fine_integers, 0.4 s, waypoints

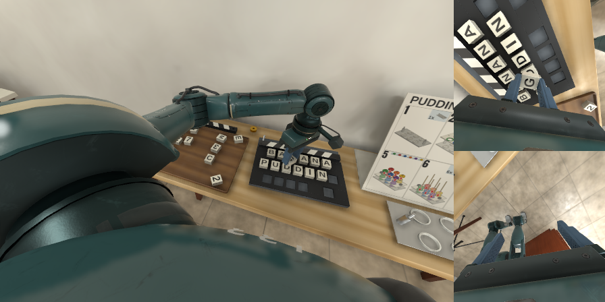R 307 -300 246, 0 1 -100, 0 -100 -1, 110. L 491 170 76, -1 2 -100, -97 26 1, 33. Base. Head 45 47. Camera 86 56 507, 48 48 -74, 70 -71 0
30683,-30014,24618,-31363,5,-22,11000,49110,17012,7578,-19124,24841,372,3317,0,0,0,7822,8257

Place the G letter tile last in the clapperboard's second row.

30682,-30027,24604,-31351,4,-16,11000,54648,7050,7632,-25321,18266,155,2816,-12,2,1,7819,8257
